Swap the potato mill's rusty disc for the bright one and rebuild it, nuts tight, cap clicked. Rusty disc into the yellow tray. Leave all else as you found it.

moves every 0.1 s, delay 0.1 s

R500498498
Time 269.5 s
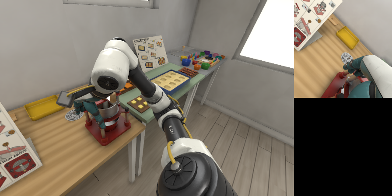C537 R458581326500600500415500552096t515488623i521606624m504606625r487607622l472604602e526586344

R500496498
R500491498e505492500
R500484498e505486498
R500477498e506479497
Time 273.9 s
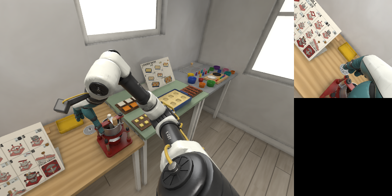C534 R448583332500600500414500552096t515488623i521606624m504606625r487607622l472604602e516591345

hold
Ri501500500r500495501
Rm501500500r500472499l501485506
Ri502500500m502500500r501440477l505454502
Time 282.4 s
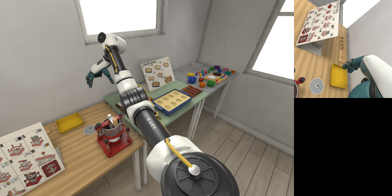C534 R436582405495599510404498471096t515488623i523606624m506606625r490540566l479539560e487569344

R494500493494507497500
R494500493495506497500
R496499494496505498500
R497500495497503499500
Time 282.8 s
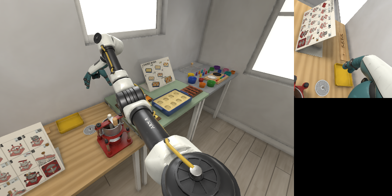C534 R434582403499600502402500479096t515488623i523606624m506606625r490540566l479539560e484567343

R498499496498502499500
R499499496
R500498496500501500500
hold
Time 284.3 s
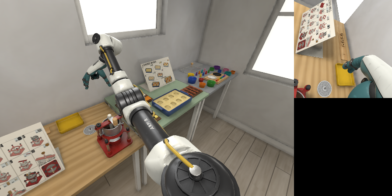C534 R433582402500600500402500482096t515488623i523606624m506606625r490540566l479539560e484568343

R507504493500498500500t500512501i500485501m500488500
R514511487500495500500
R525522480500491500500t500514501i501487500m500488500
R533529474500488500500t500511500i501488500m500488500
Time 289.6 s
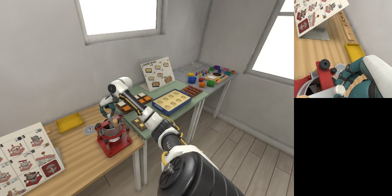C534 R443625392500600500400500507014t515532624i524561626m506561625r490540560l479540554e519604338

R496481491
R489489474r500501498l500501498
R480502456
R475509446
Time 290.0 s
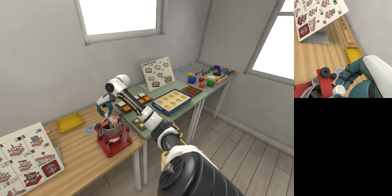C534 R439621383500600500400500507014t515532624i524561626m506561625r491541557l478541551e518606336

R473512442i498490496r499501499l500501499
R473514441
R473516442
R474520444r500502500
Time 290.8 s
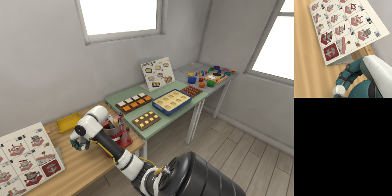C534 R420642343500600500400500507014t515532624i524561625m506561625r490543556l478542551e499632301

R495561487
R498563494
R500561497
R500556498
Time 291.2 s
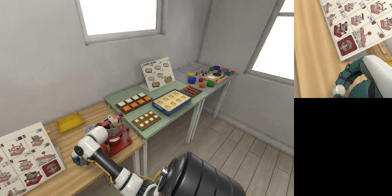C534 R419667340500600499400500506014t515532624i524561625m506561625r490543556l478542551e501636291

R500545499501500500500
R500532499
R500518500
R500507499
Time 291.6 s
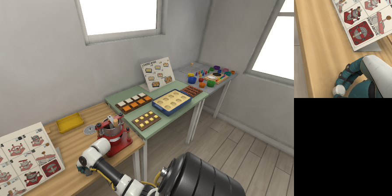C534 R419682340500600500400500506014t515532624i524561625m506561625r490543556l478542551e502637288

hold
hold
hold
Rt501510497i499495498m500496498
R500499499500499500500t500501500i500499500m500499500
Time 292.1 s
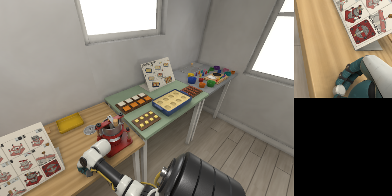C534 R419683340500600500400500506014t515532624i524561625m506561625r490543556l478542551e502637288

Rt500498500i500502500m500502500
R500497499t500499500i500501500m500501500
R500488499t500498500i500503500m500503500
R500474499t500495500i500505500m500506500r500499501l500500501
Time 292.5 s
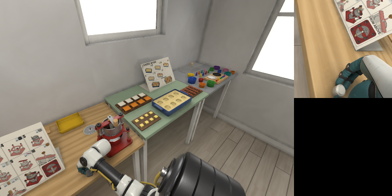C534 R419682340500600500400500506018t515530624i524563625m506563625r490543556l478542551e502637289

R500456500t500490500i500510500m500510500r500498503l500499503
R500443500t500492500i500507500r500497504l501497504
R500435504500499500500r500498506l500499504
R502435509500496500500t500499500m500501500l500499502
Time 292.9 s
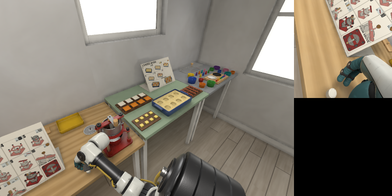C534 R419665340500600500400500506036t515521624i524572625m506572625r490541560l478539554e501635292

R505438521501492500500r500500504l500500502
R508445534502488500500
R511454546503484501500r500500502l501500502
R514462552503481501500r500500502
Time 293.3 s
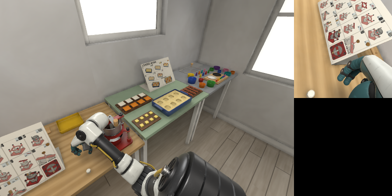C534 R421642350499600503400499493037t515521624i524572625m506573625r490540565l478539556e502627312

R520465553504479501500l500500502
R526465549504478502500l500500502
R535464542504478502500
R542464536504477502500
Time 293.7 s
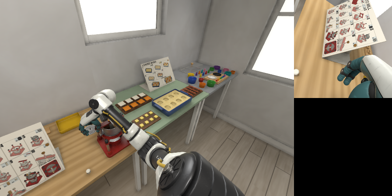C534 R429629371496600507406499465037t515521624i524572625m506573625r490540566l478539559e508610332

R546467530504477502500
R545473525504479502500
R533489517503485501500
R518506508502492500500
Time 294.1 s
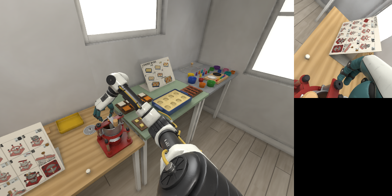C534 R447617383490599511421499438037t515521624i524572625m506573625r490540566l478539559e518597341

R506510501
R501504499
hold
hold
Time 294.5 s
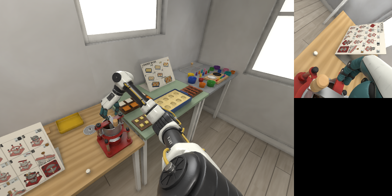C534 R449620385490599512424500435037t515521624i524572625m506573625r490540566l478539559e519598341

hold
R501509499500499500500
R501519498500498501500
R501525498
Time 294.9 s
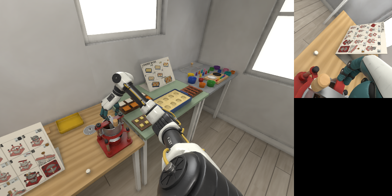C534 R449624385490599511425500434037t515521624i524572625m506573625r490540566l478539559e520599340

R500522498t500505500i500495500m500495500
R500514498
R500505498t500505500i500495500m500495500
Rt500504500i500495500m500495500
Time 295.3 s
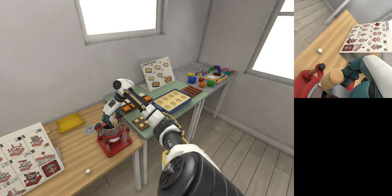C534 R449631384489599511425499434027t515526624i524568625m506568625r490540566l478539559e520601339

Rt500504500i500495500m500495500
Rt500504500i500495500m500495500
Rt499500500i500499500m500497500
Rt500508498i499497499m500497499r500500499
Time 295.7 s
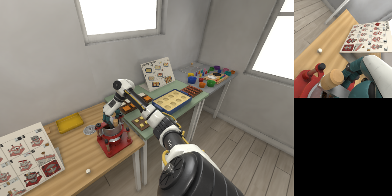C534 R449630385489599511425499434021t515527625i524564626m506564626r490540566l478539559e520601339

Rt501517495i498493498m500494497r500500497l501500497
Rt502523492i498490496m499491495
Rt502521493r500500497
Rt502521493i499489496m499489495r500500497l501500498
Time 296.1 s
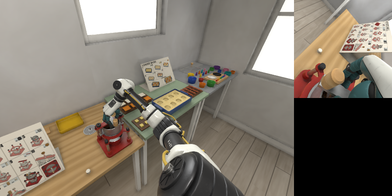C534 R450631385489599511425499434018t515530624i523563625m506564625r490540563l479539557e520601339

Rm500489496r500500497l500500498
Ri499489497r500500497l500500498
Rr500500497l500500498
hold
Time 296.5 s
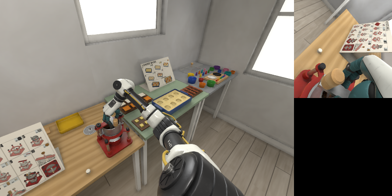C534 R450631385489599511425499434018t515530624i524563625m506563625r490540560l479539554e520601339

Rr500501498l500501498
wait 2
R500497499499500499500r499501499l500501499
R500496500497500497500
R499495500495500496500
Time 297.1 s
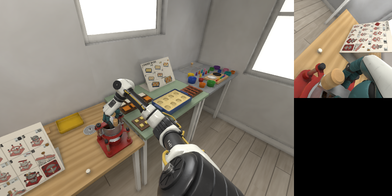C534 R449630385490599510425499434018t515530624i524563625m506563625r490541557l478541552e518601339

R499494499494500496500r500501499l500501499
R499494499494500496500
R500494499495500496500
R500488499496500497500
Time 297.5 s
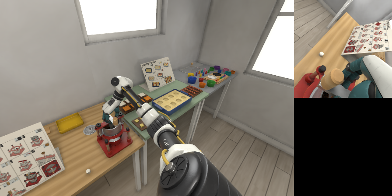C534 R449629385496600502425498434018t515530624i524563625m506563625r490542556l478542551e511599340

R501480498
R498472495
R493469490
R480481478
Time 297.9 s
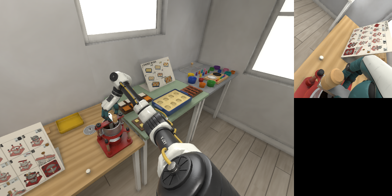C534 R449621384498600500425498434018t515530624i524563625m506563625r490542556l478542551e509597341

R466501464
R457517455
R455520453
R455520453500499500500
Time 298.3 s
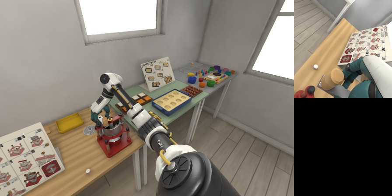C534 R435623370498600500425498434018t515530624i524563625m506563625r490542556l478542551e500606334

R456519453
R456519452
R456519452
R456520453t503521493r500501499
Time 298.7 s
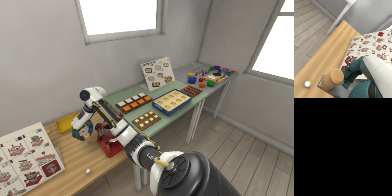C534 R420630355498600499425498433018t515530624i524563625m506563625r490542556l478542551e490613324

R456519453
R456521453
R457523454
R462532459
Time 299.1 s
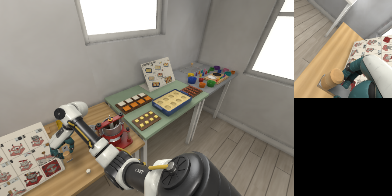C534 R400640334498600499425498433018t516529624i524563625m506563625r490543556l478542551e472618302

R469542466
R480554477
R489561488500499501500
R497562496
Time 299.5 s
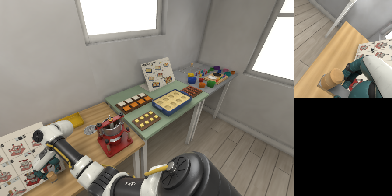C534 R389659323498600499426498433018t516529624i524563625m506563625r490543556l478542550e468618294

R500557499
R502545500
R501530500
R501515500
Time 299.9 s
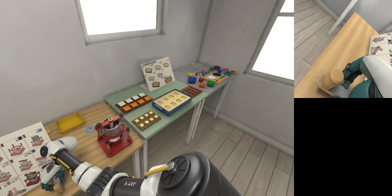C534 R388680322498600499426498432018t516529624i524563625m506563625r490543556l478542550e467617295

hold
hold
hold
hold
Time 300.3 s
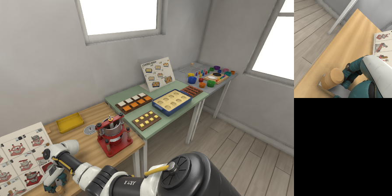C534 R388683322497600499426497433018t516530624i524563625m506563625r490543556l478542550e466617295

hold
R500499500
hold
hold
hold
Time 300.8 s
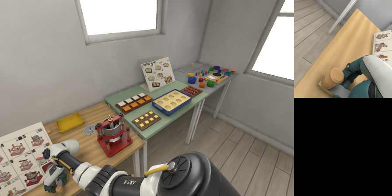C534 R388683322497600499426498433019t516530624i524563625m507563625r490543556l478542550e466616296

Rt501514496i499493498m500493497
Rt500503499i500498499m500498499
Rt500498500i500501500m500501500
R501497499t500499500
R501487498t500498500i500502500m500502500
R501474498t500496500i500505500m500505500r500500501
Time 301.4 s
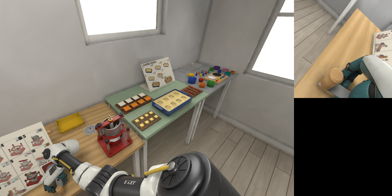C534 R388682322498600499426498433023t516527624i524565625m507565625r490543556l478542550e467617295

R500455498t500492500i500509500m500509500r500499502l500499501
R500442498t499493500i499507500r500498506l501498505
R500432499t499496500r500499504l501497505
R500430499r500499506l501498506
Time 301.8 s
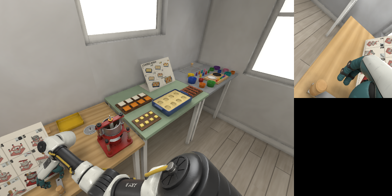C534 R388662322497600499426497433038t515520624i524573625m507574625r490541560l479540555e468619293

R500428501500501499500r500499505
R501430504500504499500l500501503
R504431513500511499500r500500502l500500502
R507436522500519500500
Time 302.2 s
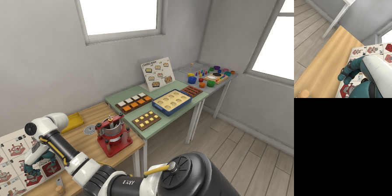C534 R389634325497600500422498438039t515519624i524574625m507574625r490540565l479539559e464614296

R510450533499528500500
R512464541499534500500
R514482544499537499500
R514491544500538500500
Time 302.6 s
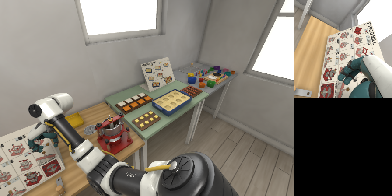C534 R393619340498600500403498476039t515519624i524574625m507574625r490540566l479539560e467612304

R514498543500538500500
R514499543500538500500
R515499542500538500500
R517500540500537500500
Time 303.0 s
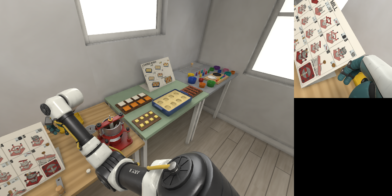C534 R399619358498600500404498528039t515519624i524574625m507574625r490540566l479539560e471614307

R519500539500537499500
R521500537500537499500
R524500534501538499500
R526500531501538499500
